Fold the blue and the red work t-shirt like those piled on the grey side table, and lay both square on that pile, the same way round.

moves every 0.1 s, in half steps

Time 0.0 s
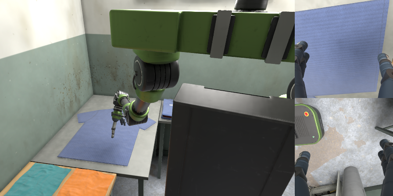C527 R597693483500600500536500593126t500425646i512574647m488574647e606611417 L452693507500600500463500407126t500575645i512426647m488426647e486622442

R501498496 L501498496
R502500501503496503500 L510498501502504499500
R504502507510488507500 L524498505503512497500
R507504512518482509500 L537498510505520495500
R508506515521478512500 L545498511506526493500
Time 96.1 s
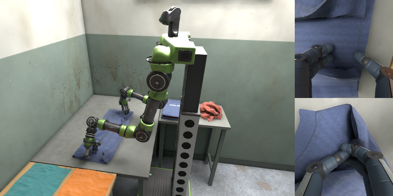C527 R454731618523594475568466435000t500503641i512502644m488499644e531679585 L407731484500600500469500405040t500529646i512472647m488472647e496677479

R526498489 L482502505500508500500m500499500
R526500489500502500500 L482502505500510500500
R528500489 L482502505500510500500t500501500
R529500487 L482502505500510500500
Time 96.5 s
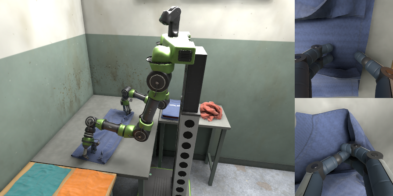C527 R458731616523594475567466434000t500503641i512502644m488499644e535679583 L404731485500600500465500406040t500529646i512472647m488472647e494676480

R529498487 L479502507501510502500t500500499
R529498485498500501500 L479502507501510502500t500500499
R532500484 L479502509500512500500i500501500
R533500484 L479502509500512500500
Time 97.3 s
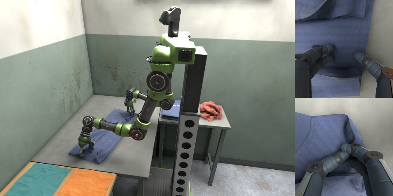C527 R467730611522594474567466434000t500503641i512502644m488499644e545679579 L397731488500600500454500411040t500529645i512473646m488472647e489675481

R535500479498502501500 L476500512499512502500
R535500479 L475502514499514502500i500499500
R536500477 L477502514500514500500
R538500477 L477502516500514500500t500501500
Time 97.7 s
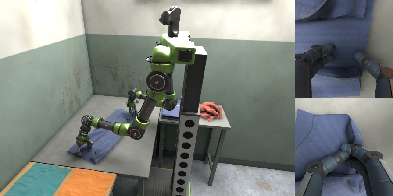C527 R473731608521594473567466434000t500503641i512502644m488499644e550678576 L394731490500600500448500415040t500529646i512472646m488472647e487674482

R536500477 L477502514500514500500
R526498482 L482502512
hold
hold
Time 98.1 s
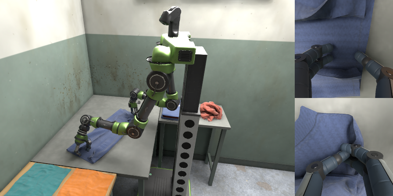C527 R476730606521594473567466434000t500503641i512502644m488499644e555677574 L391731492500600500444500417040t500529645i512472646m488472647e484673483

hold
R502500499 Li500500501
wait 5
Lt500500501
hold
R510500494 L495502503500504500500
R521500485499500502500 L489502509500508500500
R529500477 L481502515500512500500
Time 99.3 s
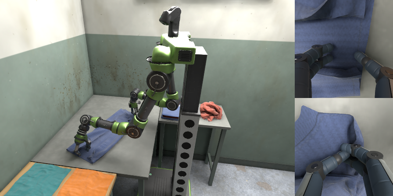C527 R478731605521594472567466434000t500503641i512502644m488499644e556676573 L390731492500600500442500418040t500529646i512472647m488472647e483673484

R535500472499502502500 L478502519502514501500t500500499i500499500
R537498471 L478502521502514501500
R538498469 L477502523502516501500
R538500469498502501500 L476502525499516502500i500499500
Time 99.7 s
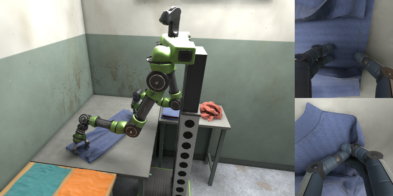C527 R483731600520594472566466433000t500503641i512502644m488499644e563674571 L387731495500600500436500423040t500529645i512472647m488472647e481672485

R536500469 L476502525499516502500
R536500467 L476502525500516500500
R537500465 L476502525500516500500
R535500464 L478500527500516500500
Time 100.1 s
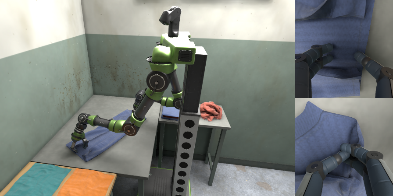C527 R488730595519594471566466433000t500503641i512502644m488499644e570671570 L383731499500600500430500429040t500529645i512472647m488472647e477670486

R536500462 L480502528499516502500t500501501
R536500462498502501500 L479500529499516502500
R536498462 L479502529500518500500
R536500460 L481502530500518500500i500500499
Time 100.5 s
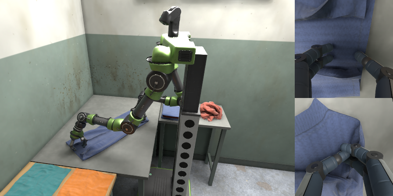C527 R493731589519594471566466433000t500503641i512502644m488499644e578668571 L379731503500600499424500435040t500529646i512472647m488472647e475668488

R534500460 L483502531502518501500
R532500459499502502500 L483502532502516501500i500501500
R532500459 L483502532502516501500i500500501
R530500459498502501500 L484502533500518500500
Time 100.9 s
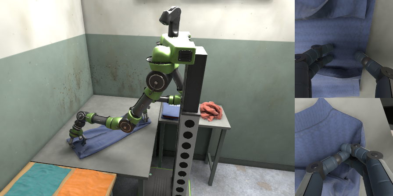C527 R498731583518594470566466433000t500503641i512502644m488499644e585664576 L377731508500600500419500442040t500529646i512472646m488472647e472667490

R530500459 L484502533500518500500
R528500458 L486502535500518500500
R527500456498500501500 L488502534500516500500t500499500
R527500456 L488502536500516500500
